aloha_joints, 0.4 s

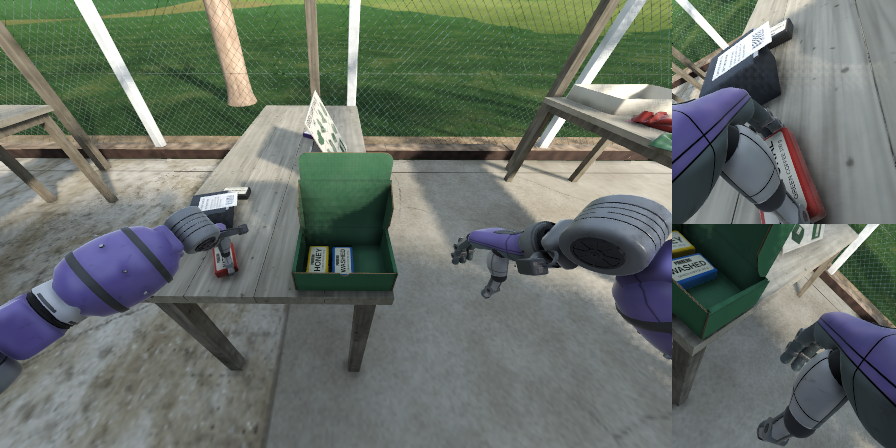R joints 39 63 -9 130 55 -80 28, 437 -273 911, -7 -1 -100, 97 21 -7, 68, tips 15 6 125, 21 89 125, 4 88 125, -12 89 121. L joints 70 50 -54 95 27 -73 69, 577 300 801, 0 0 -100, -89 -45 0, 96, tips 14 16 122, 21 -101 126, 4 -99 126, -13 -98 121. Torso joints 406. Base. Head 0 43. Camera 177 0 1291, 73 0 -68, 0 -100 0
[1.228, 0.873, -0.948, 1.663, 0.476, -1.270, 1.196, 1.00, 0.014, 0.016, 0.122, 0.021, -0.101, 0.126, 0.004, -0.099, 0.126, -0.013, -0.098, 0.121, 0.680, 1.096, -0.160, 2.263, 0.960, -1.389, 0.484, 0.71, 0.015, 0.006, 0.125, 0.021, 0.089, 0.125, 0.004, 0.088, 0.125, -0.012, 0.089, 0.121, 0.406, 0.000, 0.000, 0.000, -0.001, 0.752]

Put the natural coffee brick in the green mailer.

[1.248, 0.886, -0.932, 1.696, 0.501, -1.312, 1.183, 0.89, 0.014, 0.003, 0.125, 0.021, -0.098, 0.126, 0.004, -0.099, 0.126, -0.013, -0.097, 0.121, 0.680, 1.096, -0.159, 2.263, 0.961, -1.388, 0.484, 0.71, 0.015, 0.005, 0.124, 0.021, 0.089, 0.125, 0.004, 0.088, 0.125, -0.012, 0.089, 0.121, 0.406, 0.000, 0.000, 0.000, -0.001, 0.752]
